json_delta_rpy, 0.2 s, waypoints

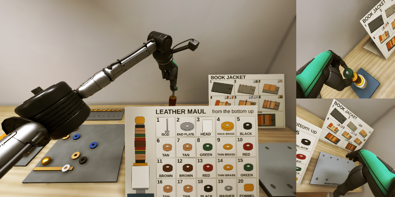R 379 -425 251, 0 0 -100, 97 -26 0, 96, tips 15 -12 123, 21 106 124, 4 106 125, -13 107 122, -28 104 102. L 650 -77 254, -6 -16 -99, -96 29 1, 17, tips 15 -24 124, 15 -67 125, 7 -44 63, -10 -42 56, -22 -42 51. Base. Camera 158 6 465, 87 6 -49, 7 -100 -1

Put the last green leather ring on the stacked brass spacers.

{"right": {"position": {"x": 0.2, "y": 0.0, "z": -0.1}}, "left": {"position": {"x": 0.1, "y": 0.2, "z": -9.3}, "rotation": {"roll": -5.7, "pitch": 1.9, "yaw": -0.1}, "grip": 0.02, "thumb": {"thumb_x": 0.7, "thumb_y": -9.3, "thumb_z": -1.8}, "index": {"index_x": 0.9, "index_y": 7.8, "index_z": -1.9}, "ring": {"ring_x": -0.1, "ring_y": -0.2, "ring_z": -0.1}, "little": {"little_x": 0.4, "little_y": 0.0, "little_z": -0.1}}}
